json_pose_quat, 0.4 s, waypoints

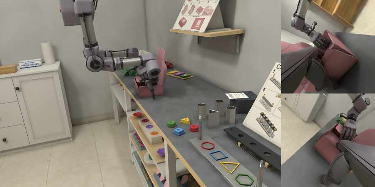R 361 -121 818, 12 1 -99, -3 100 1, 64, tips 15 7 124, 24 87 125, 5 86 125, -14 87 122, -36 87 109. L 391 103 828, 41 -21 -89, 6 98 -21, 75, tips 15 -5 124, 25 -101 125, 5 -89 125, -16 -105 122, -37 -91 108. Base. Camera 49 -1466 1318, 17 93 -33, 98 -21 -8
{"right": {"position": [0.361, -0.121, 0.818], "rotation": [0.062, -0.015, 0.998, 0.006], "gripper": 0.064, "thumb": [0.015, 0.007, 0.124], "index": [0.024, 0.087, 0.125], "middle": [0.005, 0.086, 0.125], "ring": [-0.014, 0.087, 0.122], "little": [-0.036, 0.087, 0.109]}, "left": {"position": [0.391, 0.103, 0.828], "rotation": [0.212, 0.007, 0.971, -0.108], "gripper": 0.075, "thumb": [0.015, -0.005, 0.124], "index": [0.025, -0.101, 0.125], "middle": [0.005, -0.089, 0.125], "ring": [-0.016, -0.105, 0.122], "little": [-0.037, -0.091, 0.108]}, "base": [0.000, 0.000, 0.000]}

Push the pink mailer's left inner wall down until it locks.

{"right": {"position": [0.358, -0.121, 0.810], "rotation": [0.063, -0.016, 0.998, 0.001], "gripper": 0.068, "index": [0.025, 0.095, 0.125], "ring": [-0.015, 0.087, 0.122]}, "left": {"position": [0.396, 0.104, 0.847], "rotation": [0.205, -0.018, 0.953, -0.223], "gripper": 0.082, "thumb": [0.015, 0.002, 0.124], "index": [0.025, -0.096, 0.125], "middle": [0.005, -0.092, 0.125], "ring": [-0.015, -0.100, 0.122], "little": [-0.038, -0.091, 0.108]}}
